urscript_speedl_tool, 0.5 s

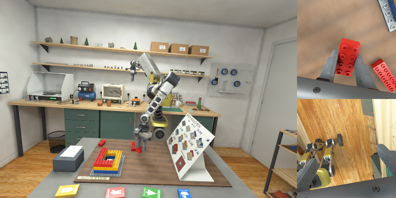R -192 96 1676, 0 100 0, -1 0 100, 110. L -13 483 810, -5 100 -6, -78 0 63, 30. Base. Camera 1379, 1 18 98, 100 -7 0

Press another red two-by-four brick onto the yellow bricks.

speedl(in_tool([0.000, 0.000, 0.000, 0.00, 0.00, 0.00]), a=5) # right
rq_move(0) # right
speedl(in_tool([0.196, 0.141, -0.064, -0.06, -0.05, 0.91]), a=5) # left
rq_move(208) # left
set_base([0.000, 0.000, 0.000])
